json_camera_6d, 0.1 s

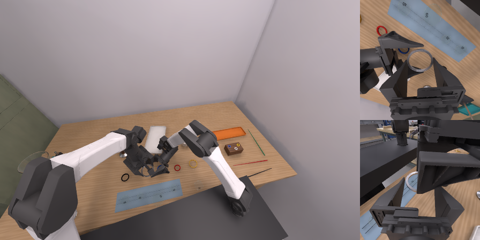R -167 265 630, -66 68 -32, -72 -44 54, 75. L -168 256 617, 7 71 71, -64 57 -51, 64. Camera 1510, 0 -71 -70
{"right": {"position": [-0.167, 0.265, 0.630], "rotation": [-0.227, -0.583, -0.780, -0.719, -0.440, 0.538], "gripper": 0.075}, "left": {"position": [-0.168, 0.256, 0.617], "rotation": [0.766, 0.416, -0.490, -0.640, 0.574, -0.512], "gripper": 0.064}}

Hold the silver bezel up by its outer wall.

{"right": {"position": [-0.167, 0.264, 0.630], "rotation": [-0.225, -0.581, -0.782, -0.720, -0.442, 0.536], "gripper": 0.075}, "left": {"position": [-0.167, 0.259, 0.621], "rotation": [0.766, 0.416, -0.490, -0.640, 0.574, -0.512], "gripper": 0.060}}
